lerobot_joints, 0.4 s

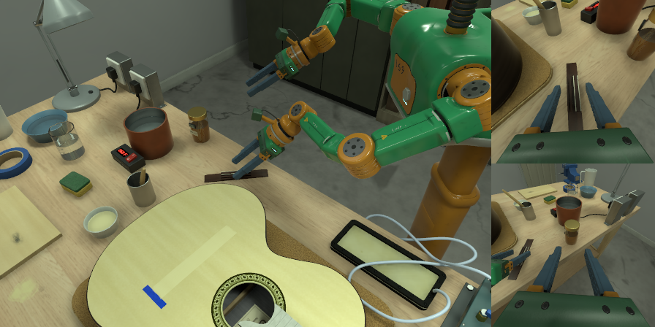R joints 89 67 -101 133 -156 63 83, 471 -189 160, 84 5 -54, 6 -100 -1, 46. L joints 59 4 -82 75 11 -75 -100, 520 2 32, 74 4 -67, 5 -100 0, 50. Torso joints 862. Camera 469 706 700, 3 -73 -68, -100 2 -6
{"right_j1.pos": 89.5, "right_j2.pos": 66.9, "right_j3.pos": -100.7, "right_j4.pos": 133.0, "right_j5.pos": -155.6, "right_j6.pos": 63.0, "right_j7.pos": 82.8, "right_grip.pos": 58, "left_j1.pos": 58.6, "left_j2.pos": 4.0, "left_j3.pos": -81.9, "left_j4.pos": 74.9, "left_j5.pos": 10.8, "left_j6.pos": -74.9, "left_j7.pos": -99.5, "left_grip.pos": 62, "t1.pos": 862.0}

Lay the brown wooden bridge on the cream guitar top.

{"right_j1.pos": 89.5, "right_j2.pos": 66.9, "right_j3.pos": -100.7, "right_j4.pos": 133.0, "right_j5.pos": -155.6, "right_j6.pos": 63.0, "right_j7.pos": 82.8, "right_grip.pos": 58, "left_j1.pos": 57.1, "left_j2.pos": 4.0, "left_j3.pos": -82.7, "left_j4.pos": 74.7, "left_j5.pos": 9.0, "left_j6.pos": -74.4, "left_j7.pos": -97.7, "left_grip.pos": 62, "t1.pos": 862.0}
